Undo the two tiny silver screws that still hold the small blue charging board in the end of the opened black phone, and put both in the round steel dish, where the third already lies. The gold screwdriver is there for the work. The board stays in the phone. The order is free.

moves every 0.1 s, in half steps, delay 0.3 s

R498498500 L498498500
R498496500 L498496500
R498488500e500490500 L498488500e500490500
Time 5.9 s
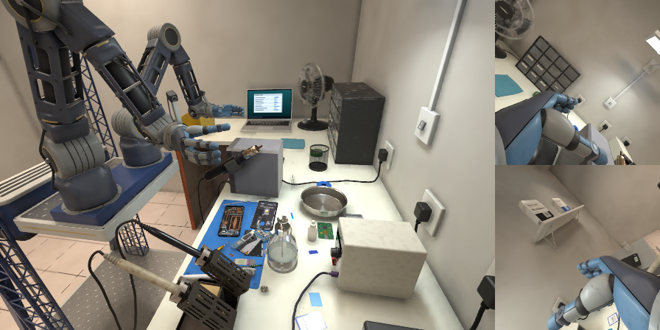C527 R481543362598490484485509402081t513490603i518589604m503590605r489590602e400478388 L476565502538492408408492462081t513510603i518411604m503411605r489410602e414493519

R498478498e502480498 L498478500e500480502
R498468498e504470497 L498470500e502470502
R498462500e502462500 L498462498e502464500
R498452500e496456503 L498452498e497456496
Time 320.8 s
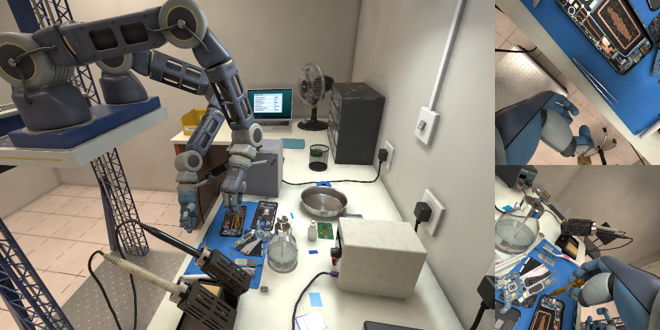C527 R483607389497599489455489411002t514534603i520549605m504547604r491532549e461490409 L443627391495531405504405469013t514479591i514442591m506464562r491466555e467540488

R496500501500470500500
R496500501500460500500
R496502499500450500500
R496500499500444500500
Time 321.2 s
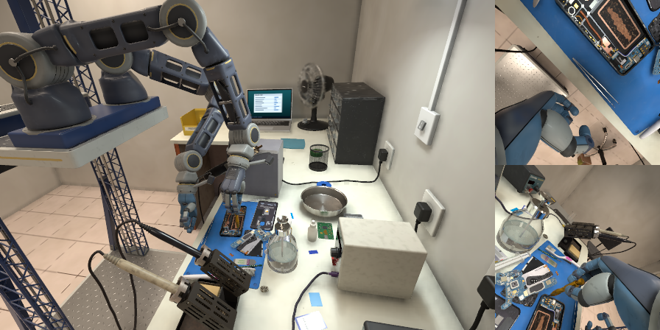C527 R483607389498599489468489406002t514534603i520549605m504547604r491532549e461489412 L443627391495531405504405469013t514479591i514442591m506464562r491466555e467540488

R494500501500438500500
R494500501500436500500
R494500499500440500500
R494502499500448500500
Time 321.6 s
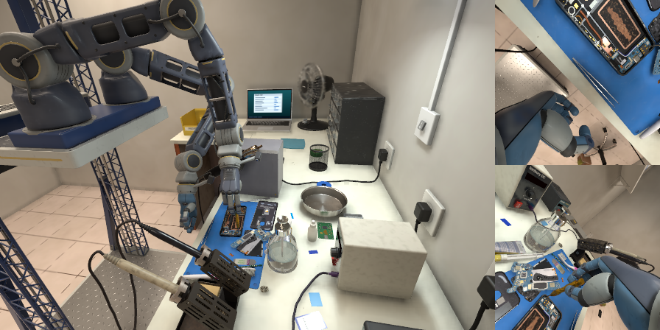C527 R482608388503599489508488401002t514534603i520549605m504547604r491532549e459485420 L443627391495531405504405469013t514479591i514442591m506464562r491466555e467540488

R494502501500460500500
R496500501500472500500
R498502500502484500500
hold
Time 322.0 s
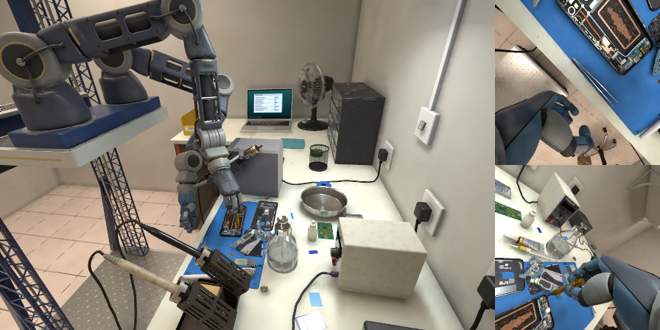C527 R482608388507599490544488411002t514534603i520549605m504547604r491532549e457485427 L443627391495531405504405469013t514479591i514442591m506464562r491466555e467540488

hold
hold
R498498500
R498496500
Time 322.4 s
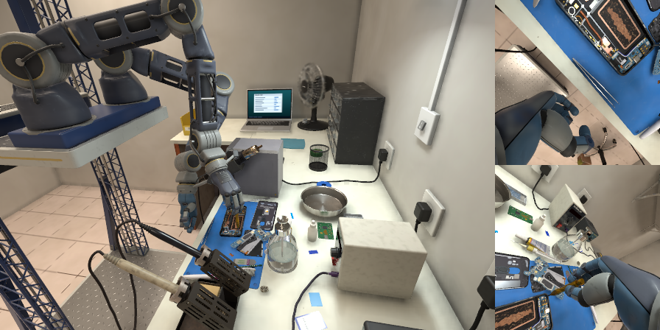C527 R482608389507599492550489414002t514534603i520549605m504547604r491532549e457484426 L443627391495531405504405469013t514479591i514442591m506464562r491466555e467540488

R498496500
R496496499
hold
R498498500
hold
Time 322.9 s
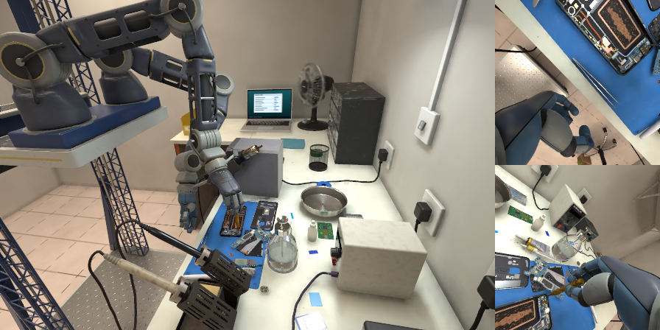C527 R482607389507599492550489414002t514534603i520549605m504547604r491532549e457484426 L443627391495531405504405469013t514479591i514442591m506464562r491466555e467540488

hold
hold
R498498498
R499498496
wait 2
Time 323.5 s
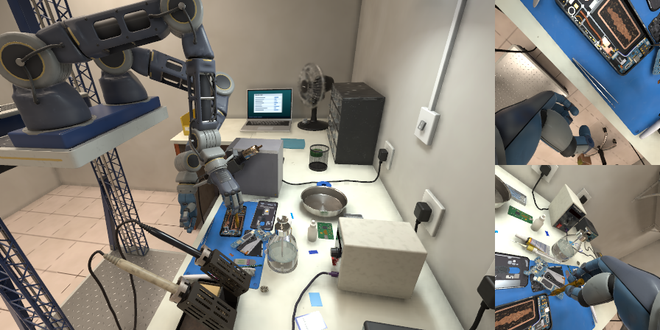C527 R482607389507599492550489414002t514534603i520549605m504547604r491532549e457484426 L443627391495531405504405469013t514479591i514442591m506464562r491466555e467540488

hold
hold
hold
R496500501
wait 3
R500500498
